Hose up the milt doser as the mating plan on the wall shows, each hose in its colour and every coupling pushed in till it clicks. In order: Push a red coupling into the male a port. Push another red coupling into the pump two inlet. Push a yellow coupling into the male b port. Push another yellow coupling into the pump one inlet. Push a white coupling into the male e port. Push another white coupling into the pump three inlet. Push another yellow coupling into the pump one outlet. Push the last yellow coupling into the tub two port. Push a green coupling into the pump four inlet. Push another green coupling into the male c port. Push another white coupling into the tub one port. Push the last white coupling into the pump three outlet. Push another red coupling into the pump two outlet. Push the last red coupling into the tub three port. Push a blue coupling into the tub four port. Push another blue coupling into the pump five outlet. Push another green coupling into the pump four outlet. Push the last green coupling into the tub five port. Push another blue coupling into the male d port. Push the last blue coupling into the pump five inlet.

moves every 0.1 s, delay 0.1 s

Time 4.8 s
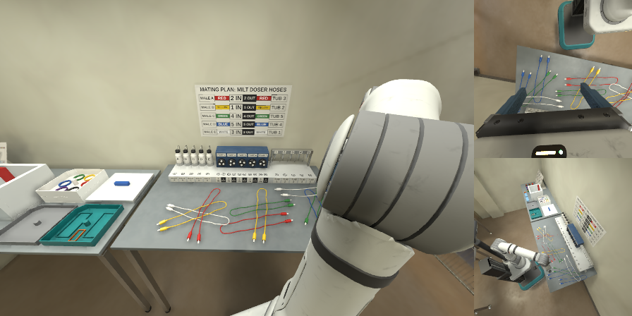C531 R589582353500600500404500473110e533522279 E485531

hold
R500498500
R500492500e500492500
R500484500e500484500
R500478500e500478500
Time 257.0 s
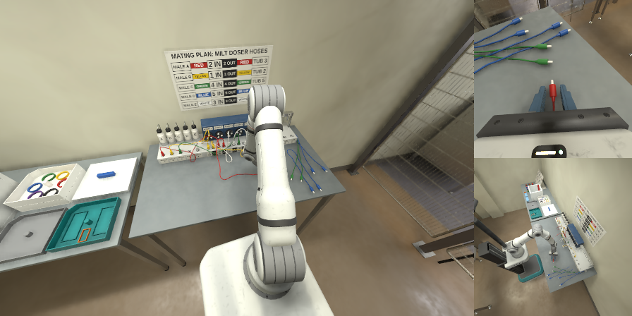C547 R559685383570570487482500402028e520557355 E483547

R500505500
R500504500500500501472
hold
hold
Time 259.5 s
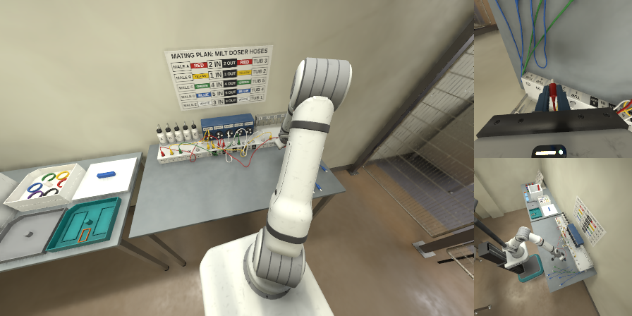C547 R567656421516583553414538467014e541535332 E483547

R505499549513508531500
R505502553511506529500
R503509557509502520500
R500514557507499510500
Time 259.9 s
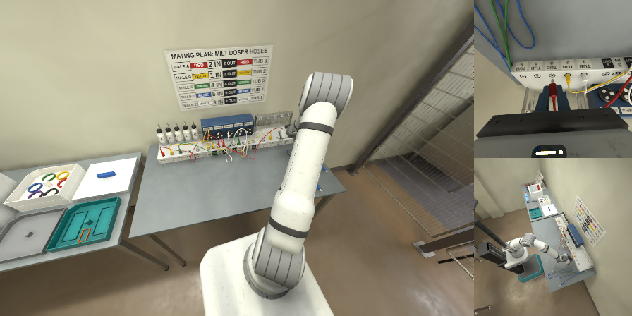C547 R569656439493576565402507480014e550545341 E483547

R497517545505498503500
R497518530503498500500
R498516515
R499513506
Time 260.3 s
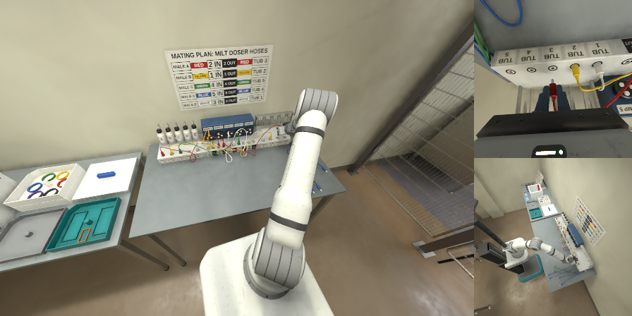C547 R569664458484570570402500478014e554559352 E483547

R500509501
R500506499
hold
R500501500
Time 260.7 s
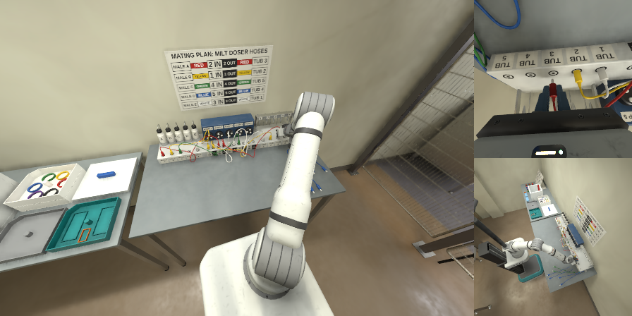C547 R568667459485570570402500478014e554562354 E483547

hold
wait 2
R499503500
R498505499
R498505499
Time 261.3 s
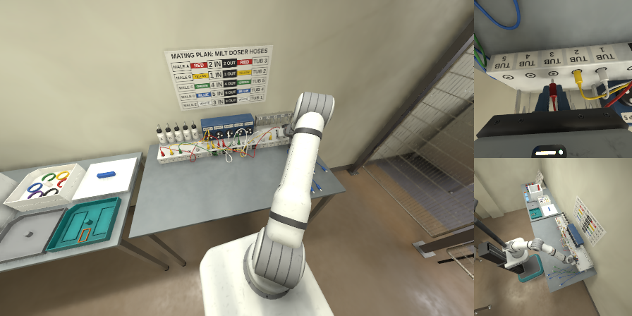C547 R568668459485570570402500478014e554562354 E483547

R499502500
hold
R500500500
hold
hold
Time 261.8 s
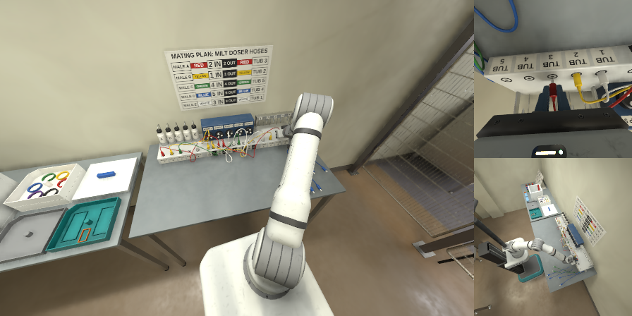C547 R568669459485570570402500478014e554563355 E483547

hold
R500500500
R500501499
R500503499
R500505500
R500506500
R500507500
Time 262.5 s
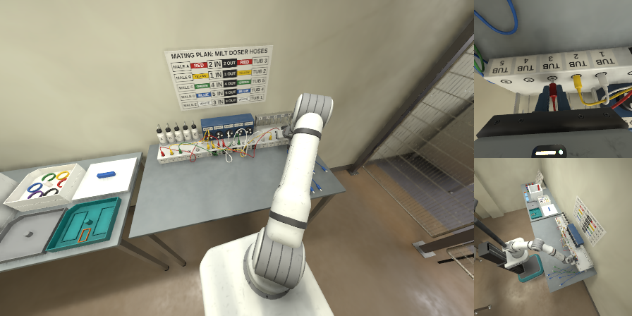C547 R568670458485570570402501478014e554564355 E483547

R500506499
R500507499499500500500
hold
R500506499498500500500
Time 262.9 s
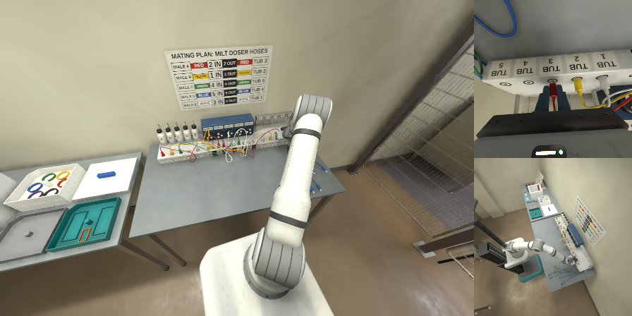C547 R568672459484569570402500478014e555565356 E483547

hold
hold
R500507499
R500510499498500500500
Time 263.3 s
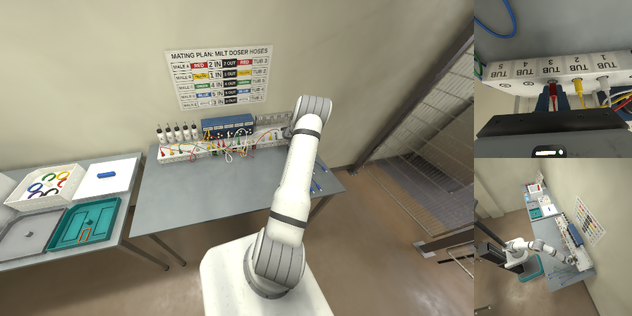C547 R568672459484570570402500478014e555565356 E483547

R500512499
R500514499
R500515498497500500500
R500513498
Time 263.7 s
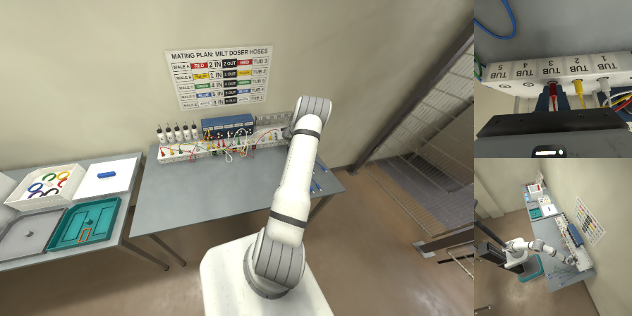C547 R568673459484570570402500478014e555566357 E483547

R500512498
hold
hold
R500504499498500500500
R500497500500500500500
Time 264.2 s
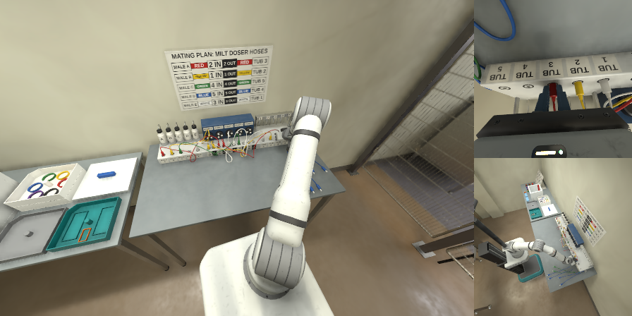C547 R568674459484570570403500478014e555567357 E483547

R500496500
hold
hold
R500499500
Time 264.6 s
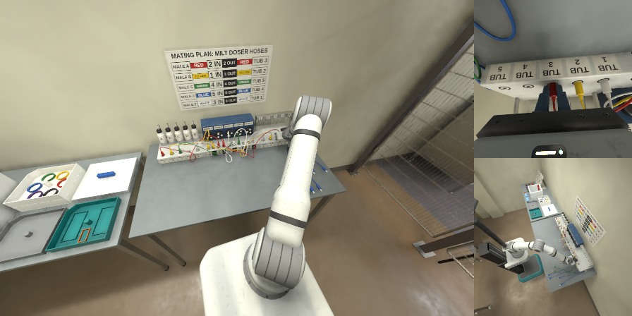C547 R568674458484570569402500478014e555566356 E483547

R500502500501500500510
R500502500501500500508
hold
R500502499
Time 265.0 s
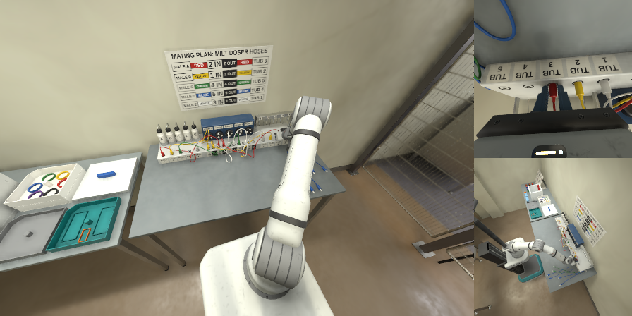C547 R568674459484570570402500478023e555566357 E483547

R500499497
R502492491
R504482483500500500506
R507468473500501500500
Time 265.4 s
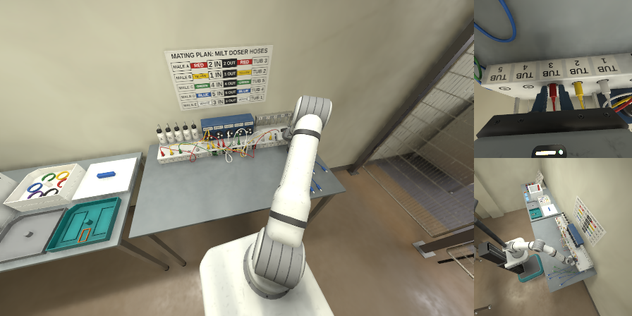C547 R568673457484570570403500478022e555565355 E483547

R508460468500504498500
R509460470498510491500
R510468474495515485500
R507481483493514486500
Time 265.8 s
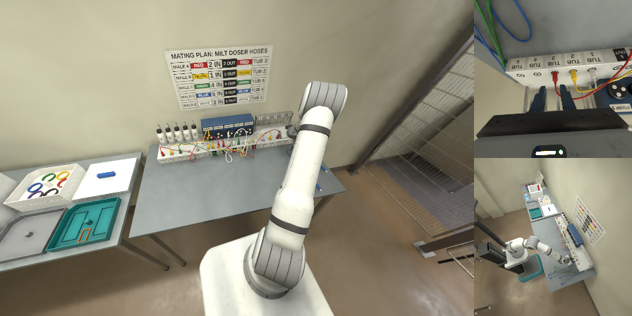C547 R571659446492570571401505484028e552550345 E483547

R504493491494509492500
R504499497496506495500
R504499497496506495500
R502499495495505496500
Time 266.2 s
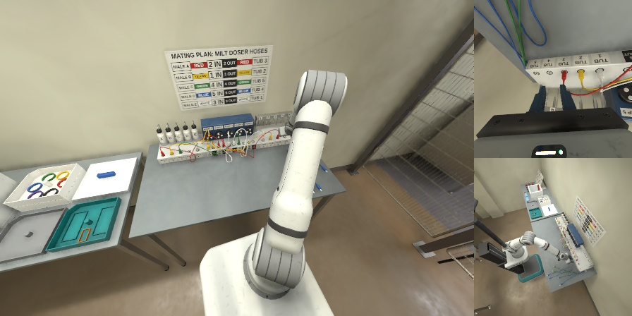C547 R574654441511575565402518497028e547544341 E483547

R502499495496505496500
R504498497497505495500
R505497498497506494500
R506500498495508494500
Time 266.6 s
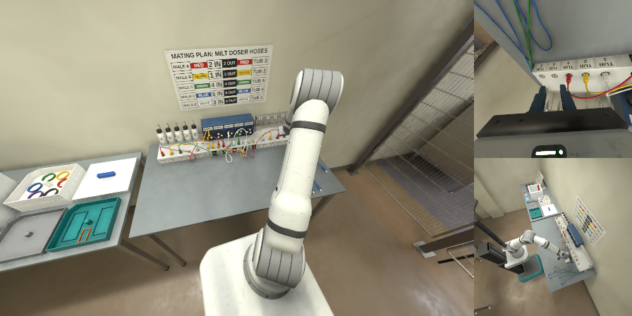C547 R575653439522578559403525504028e544543340 E483547

R508505498490511494500
R510510498486514494500
R509513499483514498500
R509516500481513505500
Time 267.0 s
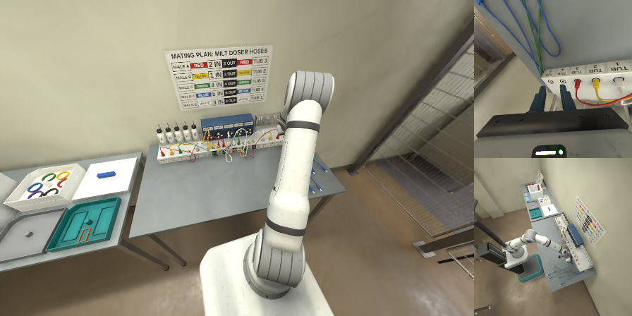C547 R579655439537582544407534514028e541546344 E483547

R508518501480511512500
R506521502482508520500
R504523503485505526500
R504528503490502525500
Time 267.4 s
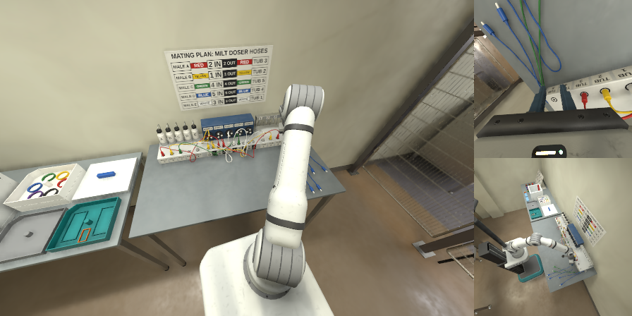C547 R582662439529595515406526520028e546558354 E483547

R504531503494500520500
R502527502495500512500
R502518501496501505500
R501509500
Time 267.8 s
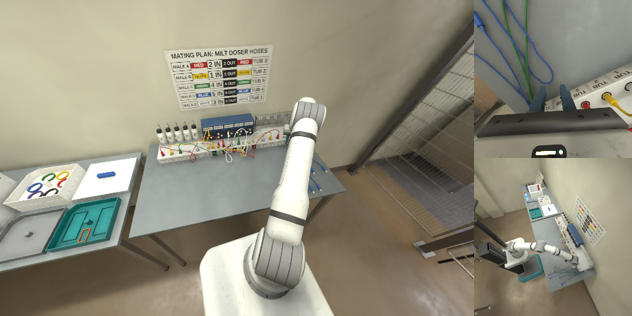C547 R583673440501600502402501521028e555573360 E483547

hold
R500500500500500500500
hold
hold
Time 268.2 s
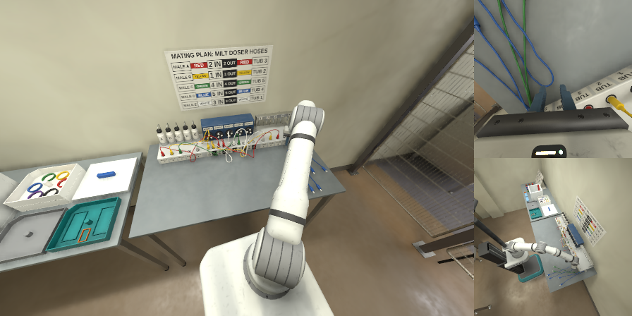C547 R584676441500600500402500521028e556576362 E483547

R500507495500496500488
R500516490500493500500
R500524491500493500500
R500527494500494500500
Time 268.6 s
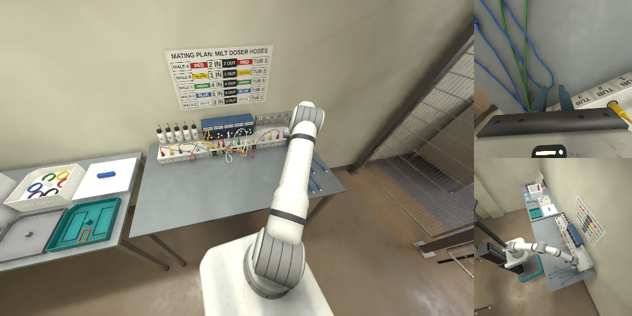C547 R584679439500600500401500516018e556576362 E483547

R500523497
R500516498
R500507500
hold
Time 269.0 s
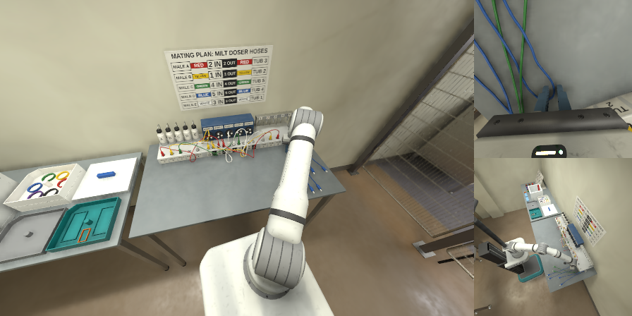C547 R584688437500600500401500511016e557580363 E483547

hold
R500501500500500500484
hold
hold
hold
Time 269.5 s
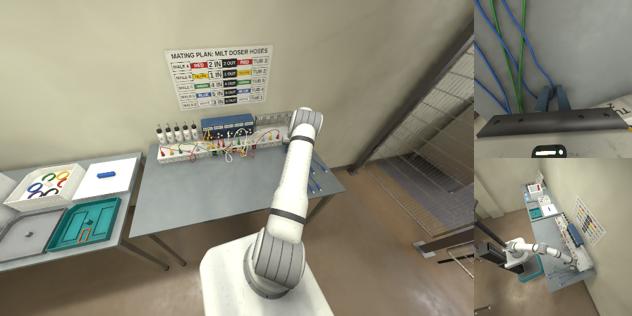C547 R584689437500600500401500511011e557580363 E483547

hold
hold
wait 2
R501487499
R501473498
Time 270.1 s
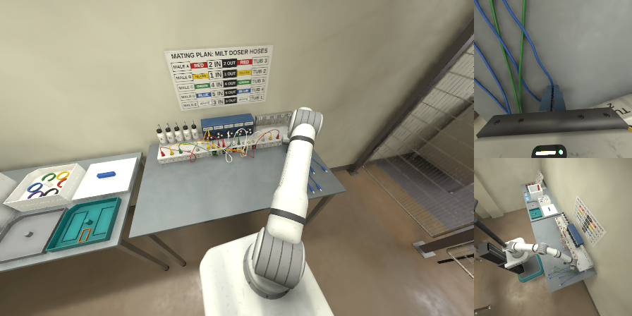C547 R583689437500600500401500511003e557580363 E483547

R502457495
R503451489
R506448482
R508449477
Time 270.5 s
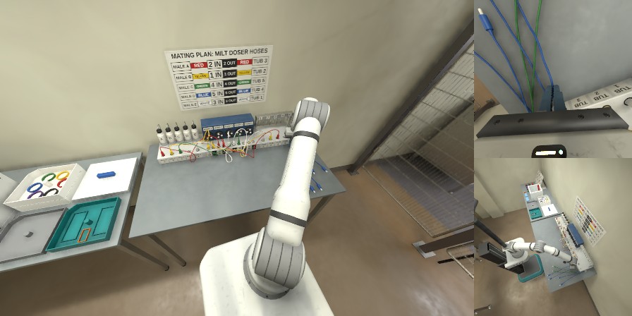C547 R585671434500600501401500511003e556570358 E483547

R509450474
R509451474
R508451474
R508458475
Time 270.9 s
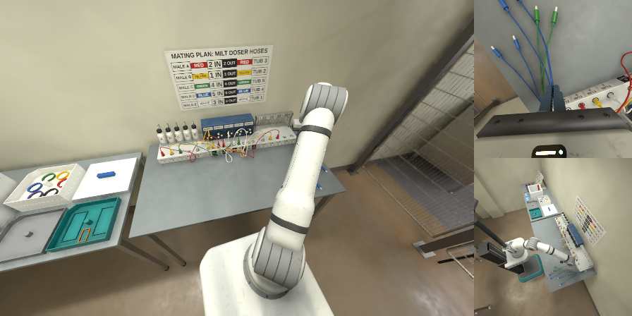C547 R588651424500600501401500511003e556554347 E483547

R508493477
R508519479
R507469482
R506403483
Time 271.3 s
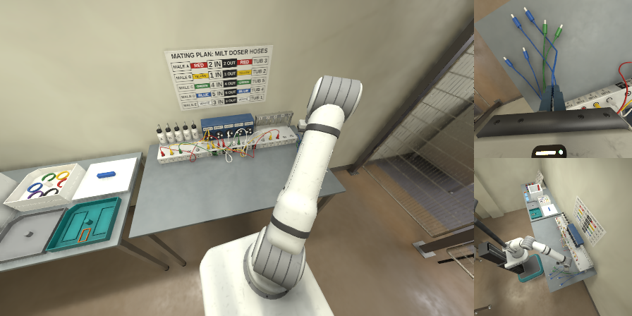C547 R591648416500600500401500511003e556547340 E483547

R504425483
R503487487
R504465497
R501394498
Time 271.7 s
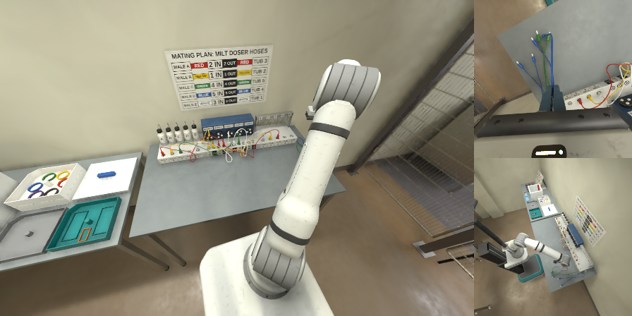C547 R593626409500600500401500511003e553537330 E483547

R498379493
R499419495
R501455503
R500467502
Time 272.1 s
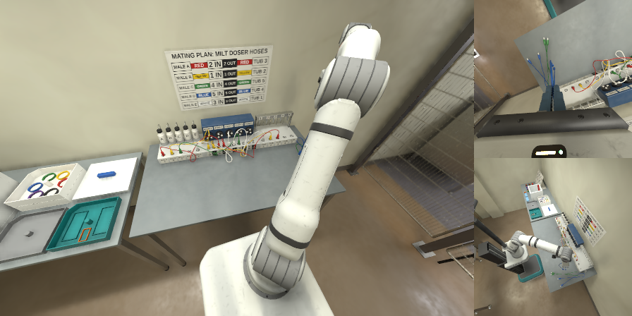C547 R594585408500600501401500511003e551533325 E483547

R499479498
hold
hold
hold
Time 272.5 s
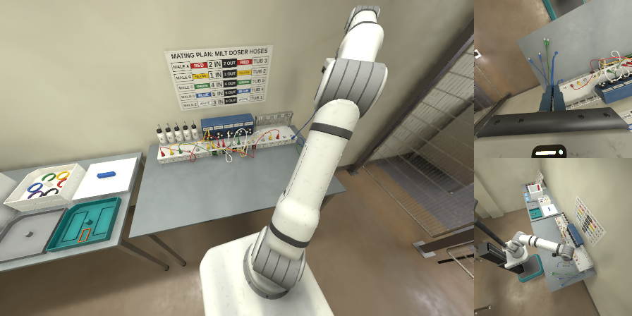C547 R594578408500600500401500511003e552534326 E483547

hold
hold
R500500500
hold
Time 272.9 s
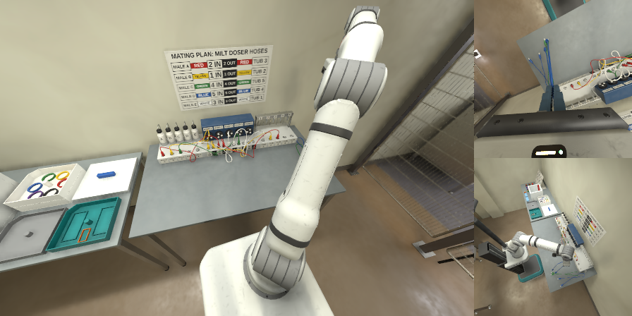C547 R594578409500600500401500511003e552534326 E483547

R496500498500499500500
R490500496
R478500492500497500500
R463499486500495500500
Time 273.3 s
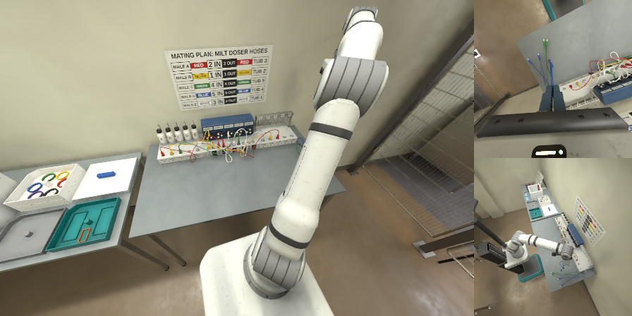C547 R591579407500600500401500510003e551533325 E483547

R450499481500493500500
R443499478500493500500
R440499477500492500500
R439499477500492500500
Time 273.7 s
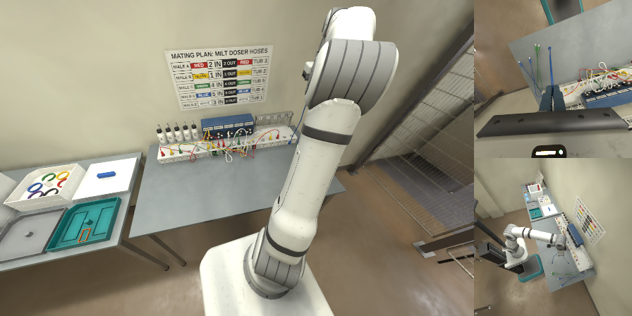C547 R573579401500600500400500502003e541525314 E483547

R438499477500492501500
R438499477500492501500
R439501477499492501500
R439504477499492501500
